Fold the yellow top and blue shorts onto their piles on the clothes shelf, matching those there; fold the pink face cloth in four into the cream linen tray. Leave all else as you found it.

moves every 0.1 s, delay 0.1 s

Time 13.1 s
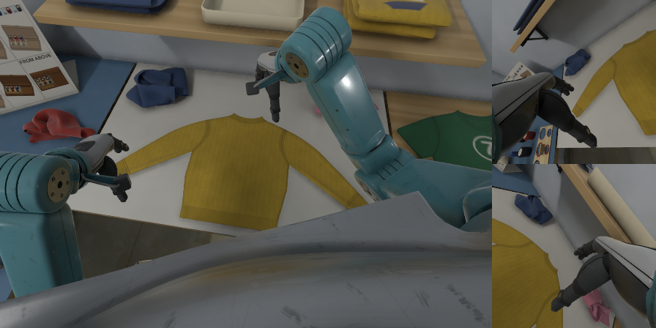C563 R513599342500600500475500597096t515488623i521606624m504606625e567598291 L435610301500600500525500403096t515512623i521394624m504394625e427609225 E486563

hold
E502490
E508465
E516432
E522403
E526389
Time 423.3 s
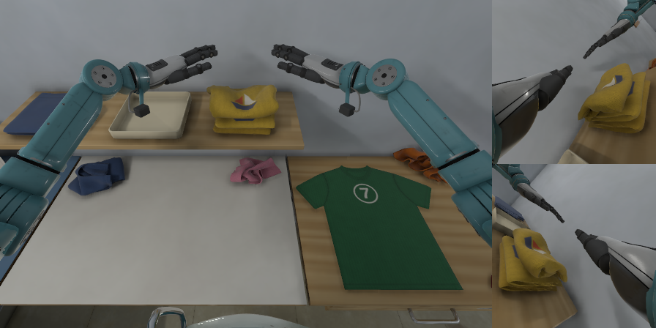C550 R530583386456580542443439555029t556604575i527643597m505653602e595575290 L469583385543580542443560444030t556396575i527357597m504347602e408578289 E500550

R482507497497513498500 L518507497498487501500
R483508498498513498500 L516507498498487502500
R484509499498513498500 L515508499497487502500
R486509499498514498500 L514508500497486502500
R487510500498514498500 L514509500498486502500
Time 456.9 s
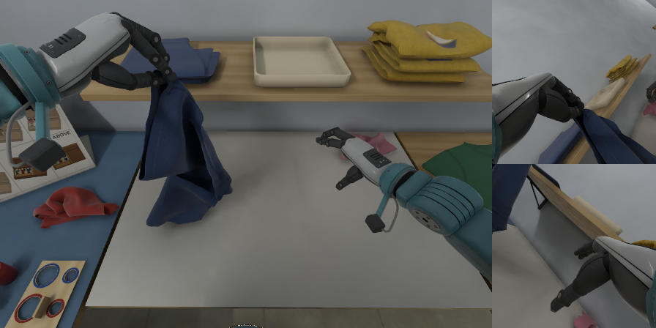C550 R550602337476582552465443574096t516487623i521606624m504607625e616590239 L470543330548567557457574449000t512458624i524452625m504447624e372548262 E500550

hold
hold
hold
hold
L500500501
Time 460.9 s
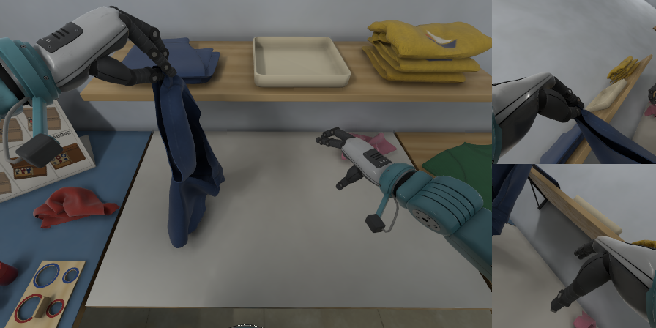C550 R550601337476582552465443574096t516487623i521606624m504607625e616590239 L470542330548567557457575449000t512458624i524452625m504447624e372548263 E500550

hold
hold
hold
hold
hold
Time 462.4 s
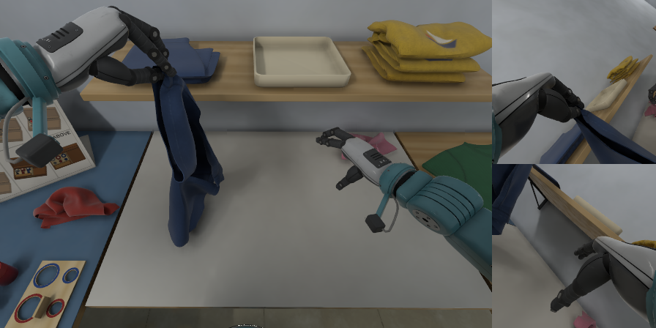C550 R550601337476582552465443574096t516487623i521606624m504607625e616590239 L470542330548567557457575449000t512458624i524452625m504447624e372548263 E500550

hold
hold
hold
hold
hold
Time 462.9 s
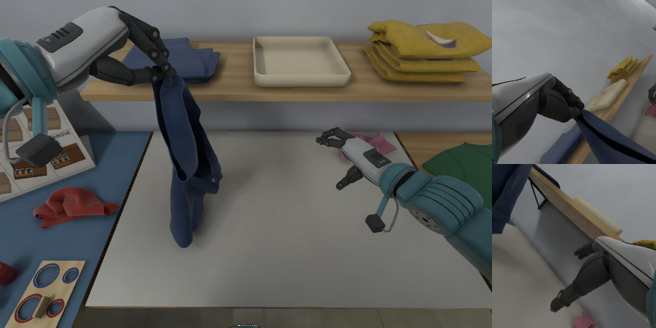C550 R550601337476582552465443574096t516487623i521606624m504607625e616590239 L470542330548567557457575449000t512458624i524452625m504447624e372548263 E500550

hold
hold
hold
hold
hold
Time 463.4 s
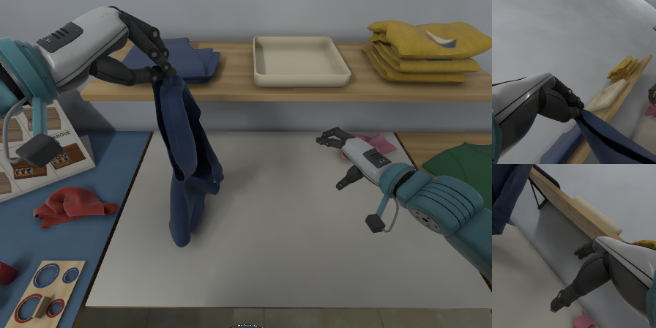C550 R550601337476582552465443574096t516487623i521606624m504607625e616590239 L470542330548567557457575449000t512458624i524452625m504447624e372548263 E500550

hold
hold
hold
hold
hold
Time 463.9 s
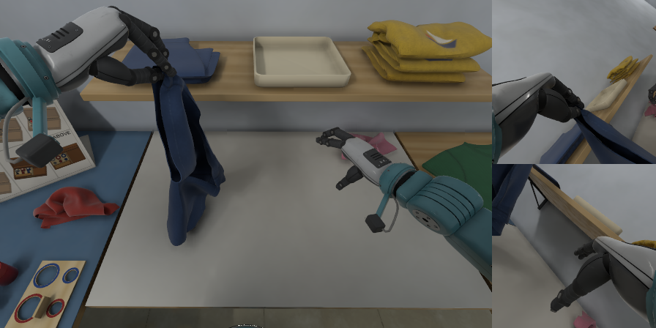C550 R550601337476582552465443574096t516487623i521606624m504607625e616590239 L470542330548567557457575449000t512458624i524452625m504447624e372548263 E500550

hold
hold
hold
hold
hold
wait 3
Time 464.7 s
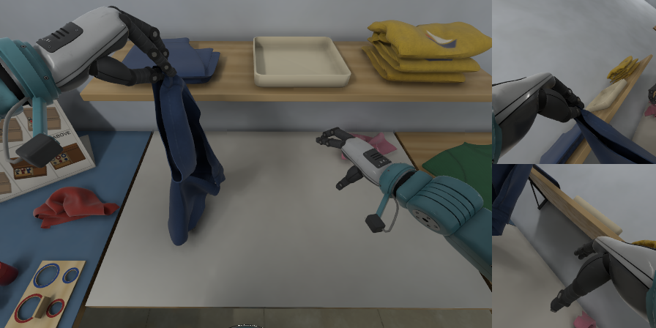C550 R550601337476582552465443574096t516487623i521606624m504607625e616590239 L470542330548567557457575449000t512458624i524452625m504447624e372548263 E500550

hold
hold
hold
hold
hold
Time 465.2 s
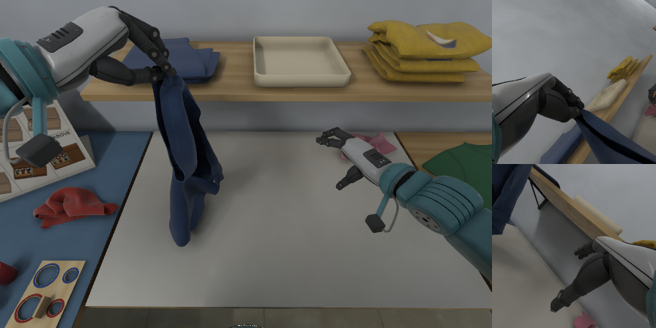C550 R550601337476582552465443574096t516487623i521606624m504607625e616590239 L470542330548567557457575449000t512458624i524452625m504447624e372548263 E500550

hold
hold
hold
hold
hold
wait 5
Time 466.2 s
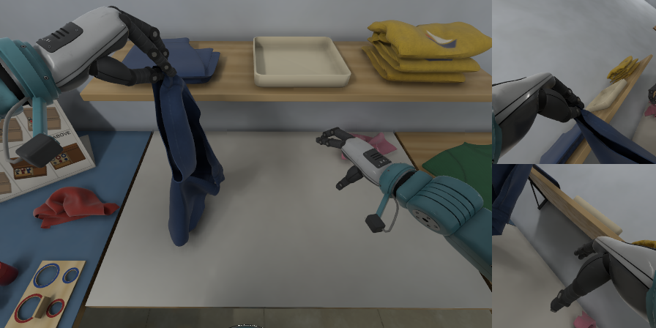C550 R550601337476582552465443574096t516487623i521606624m504607625e616590239 L470542330548567557457575449000t512458624i524452625m504447624e372548263 E500550

hold
B493501500
B478503500
B463505500
B456507499
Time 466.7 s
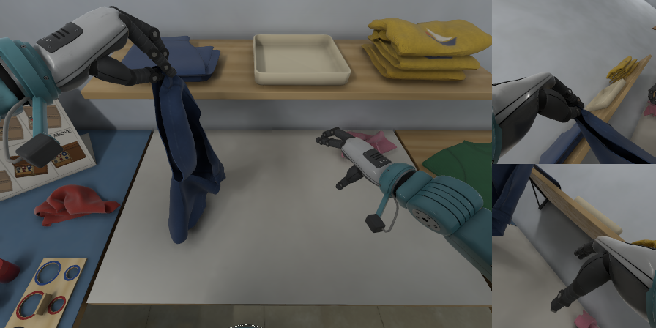C550 R550602336475582551465443574096t516487623i521606624m504607625e616590237 L470542330548567557457574449000t512458624i524452625m504447624e371548261 E500550

B458507499
B468505500
B484502500
hold
hold
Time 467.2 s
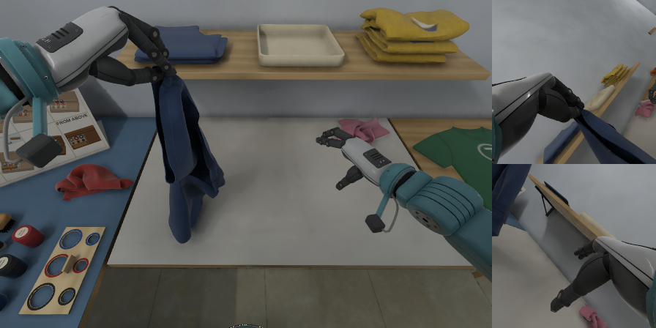C549 R550601337476582552465443574096t516487623i521606624m504607625e616590240 L470541330548566557457575450000t512458624i524452625m504447624e372548264 E500550

hold
hold
hold
hold
hold
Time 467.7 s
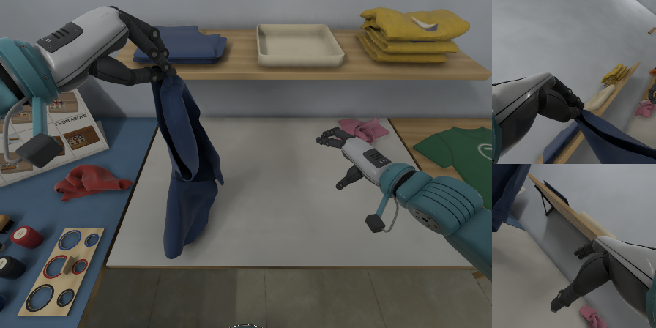C550 R550601337476582552465443574096t516487623i521606624m504607625e616590239 L470542330548567557457575449000t512458624i524452625m504447624e372548263 E500550

hold
hold
hold
hold
hold
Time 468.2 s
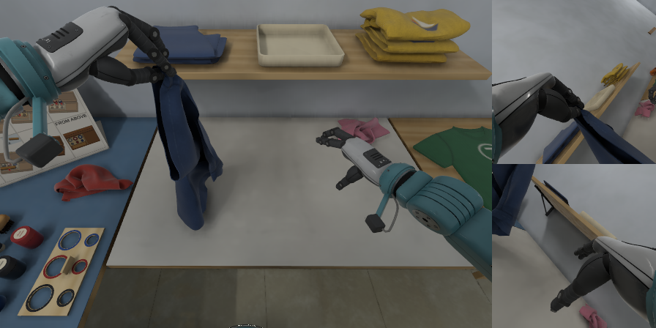C550 R550601337476582552465443574096t516487623i521606624m504607625e616590239 L470542330548567557457575449000t512458624i524452625m504447624e372548263 E500550

hold
R498500500499500501500t499505501i500495501m500495500 L499499501500499500500
R497499500498500502500t499510501i500490501m500489500 L499499502500498500500
R495499500498500504500t500511501i500488501m500488500 L498498502500497500500
R494499500497500505500t500513500i500488500m500488500 L498498502500496500500
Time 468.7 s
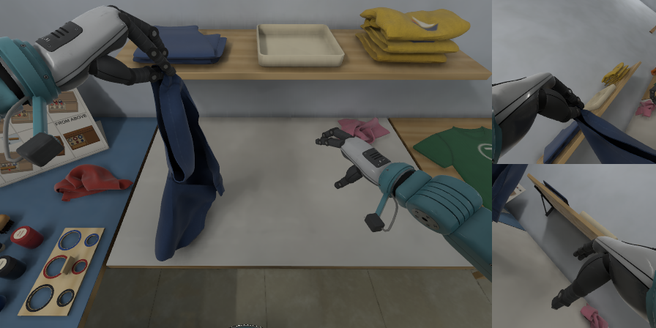C550 R549601337475582551465443575096t515491624i521602625m504603625e616590240 L470542330548567557457575449000t512458624i524452625m504447624e372548263 E500550

R492498500496500505500t500512500i500489500m500488500 L498498503500495500500
R491497500496501506500i500495500m500493500 L497498504500494500500
R490497500496501507500t500507500i500497500 L496498505500493500500
R489498500495500508500t500502500m500498500 L497497505499492500500
R488497500494500509500i501500500m500499500 L497496506499492501500
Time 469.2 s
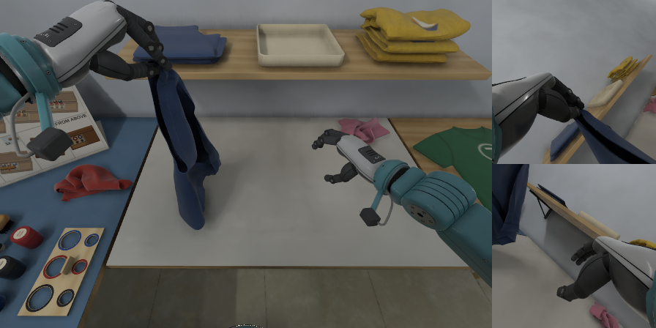C550 R545600337466582546472445579062t515509624i521586626m504586625e613592241 L468541332542567562463574445000t512458624i524452625m504447624e373549265 E500550

R487497500493501510500t500508500i500495500m500496500 L496496507500491501500
R486497500493501510500t500502500i500498500m500498500 L495497507500490500500
R486497500494500510500t500504500i500497500m500498500 L495496506500490500500
R486497500494500510500t500498500m500499500 L495496506499491500500
R487497500493501510500 L496496507499491500500
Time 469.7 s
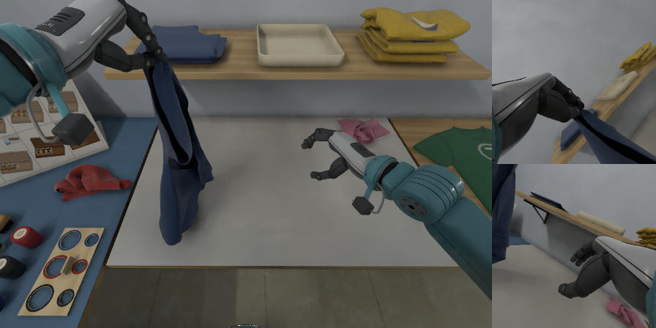C550 R537599336452580536482450585054t515514624i521583626m504583625e609596245 L466539336531568567472574438000t512458624i524452625m504447624e377550271 E500550

R486497500493501510500 L496497507500490500500
R486497500493501510500 L495497507500490500500
R486497500494500510500 L495497507499491501500
R486498500494500510500 L496496507499491501500
R486498500493501510500 L496496507500490500500
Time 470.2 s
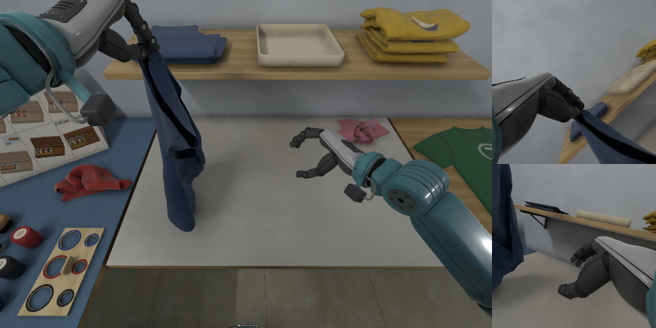C550 R529597336439574528491459591055t515512624i521582626m504582626e603599248 L463537340519569570483573434000t512458624i524452625m504447624e382550278 E500550

R486498500493501510500 L496496507500490500500
R486497500494501510500 L495496507500491500500
R486497499494500510500 L495496506499491500500
R486497499493500510500 L495496507499490500500
R486498500493501510500 L496496507500490501500e511494512
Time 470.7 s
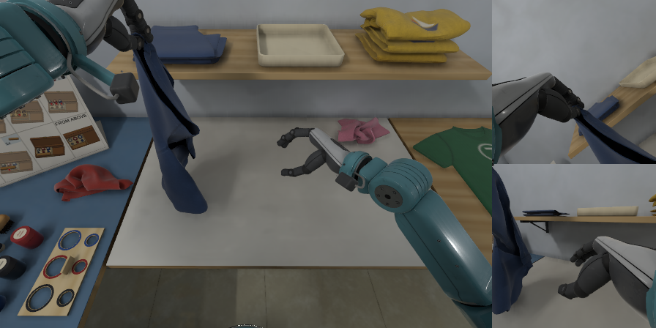C550 R521595336426564520499469595055t515512624i521582626m504582626e596603249 L460535344507569572494572431000t512458624i524452625m504447624e387549285 E500550

R486498500493501510500 L496497507500491501500e510493510
R486498500494501510500 L496496507499491500500
R486497500494500510500 L496496507499491500500
R486498500494500510500 L496496507500491500500
R487498500494501509500 L496497507500491500500t505482493
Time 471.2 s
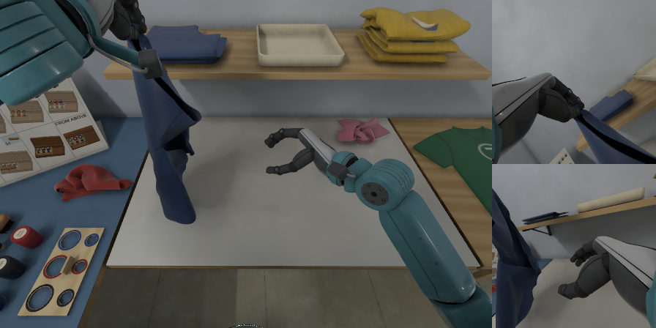C550 R514594335416552514504481598055t515512624i521582626m504582626e589606250 L457533347495570571506571430000t512458624i524452625m504447624e393546290 E500550

R488498499494501509500 L496497506500492500500
R489498499495500508500 L497497505499493501500
R490499499496500507500 L498497504499494501500
R492499500496501505500 L497498504500494500500
R493499500496501505500 L497498504500495500500
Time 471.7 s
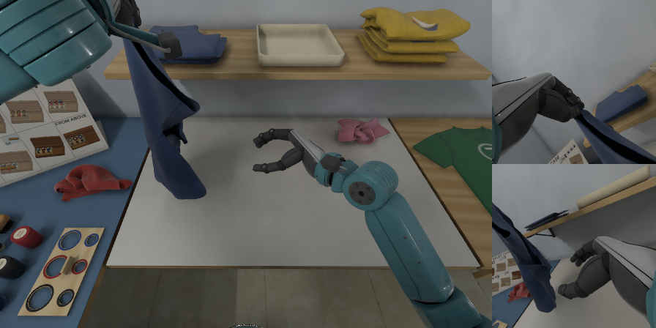C550 R507592335409540510507492599055t515512624i521582626m504582626e583609250 L455532350484571569515571431000t512458624i524452625m504447624e398544294 E500550

R494499500497500504500 L498498503500496500500
R496500500498500503500 L499499502500497500500
R498500500 L500499501
hold
hold
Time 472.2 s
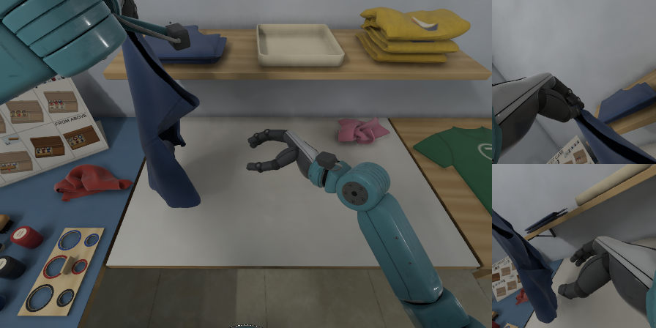C550 R504592335406534509508497600055t515512624i521582626m504582626e579610250 L454532352480571568520571432000t512458624i524452625m504447624e401544296 E500550

hold
hold
hold
hold
hold
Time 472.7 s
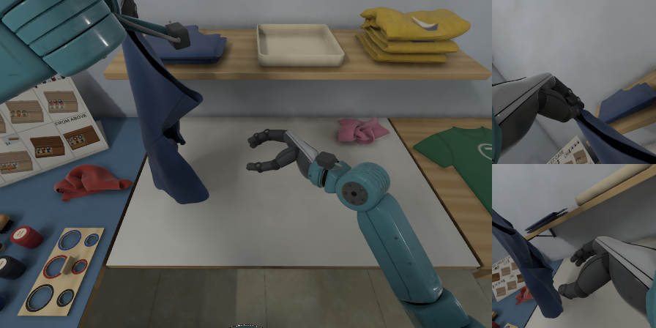C550 R504592335407534509508497600055t515512624i521582626m504582626e579610250 L454531352480570568520571432000t512458624i524452625m504447624e401544296 E500550

hold
hold
hold
hold
hold
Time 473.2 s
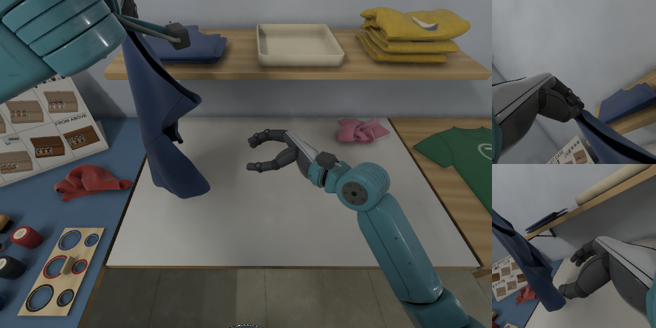C550 R504592335407534509508497600055t515512624i521582626m504582626e579610250 L454531352480571568520571432000t512458624i524452625m504447624e401544296 E500550

hold
hold
hold
hold
hold
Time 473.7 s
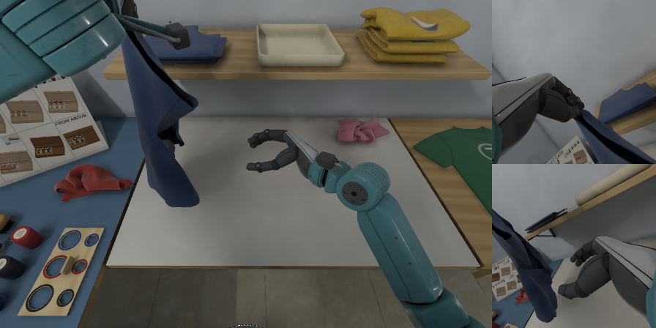C550 R504592335407534509508497600055t515512624i521582626m504582626e580610250 L454531352480571568520571432000t512458624i524452625m504447624e401544296 E500550

hold
hold
hold
hold
hold
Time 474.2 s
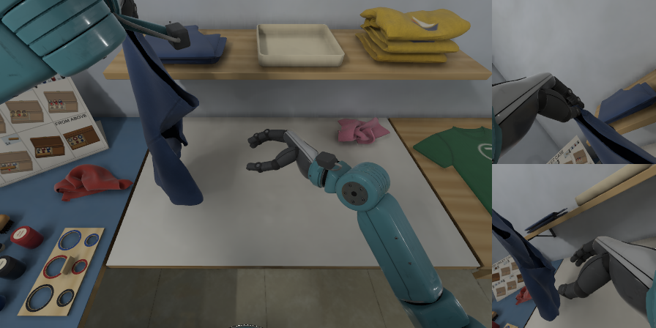C550 R504592335407534509508497600055t515512624i521582626m504582626e580610250 L454531352480571568520571432000t512458624i524452625m504447624e401544296 E500550

hold
hold
hold
hold
hold
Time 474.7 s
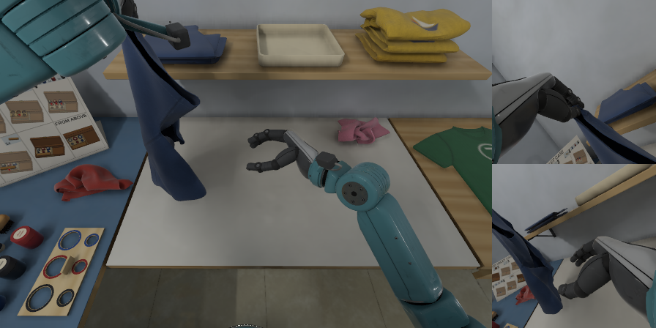C550 R504592335407534509508497600055t515512624i521582626m504582626e579610250 L454531352480571568520571432000t512458624i524452625m504447624e401544296 E500550

hold
hold
hold
hold
hold
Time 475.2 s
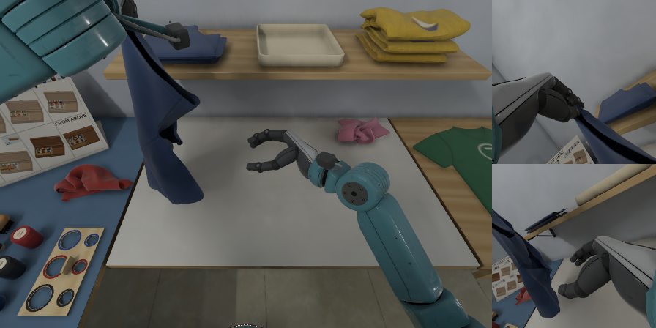C550 R504592335407534509508497600055t515512624i521582626m504582626e579610250 L454531352480571568520571432000t512458624i524452625m504447624e401544296 E500550

hold
hold
hold
hold
hold
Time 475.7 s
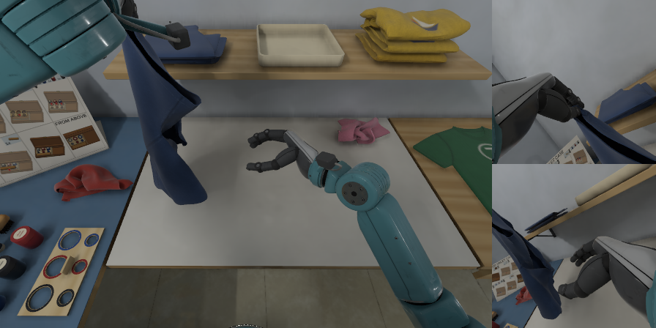C550 R504592335407534509508497600055t515512624i521582626m504582626e579610250 L454531352480571568520571432000t512458624i524452625m504447624e401544296 E500550

hold
hold
hold
hold
hold
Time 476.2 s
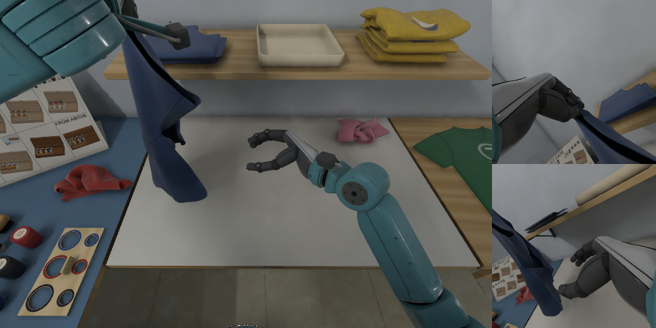C550 R504592335407534509508497600055t515512624i521582626m504582626e579610250 L454531352480571568520571432000t512458624i524452625m504447624e401544296 E500550

hold
hold
hold
hold
hold
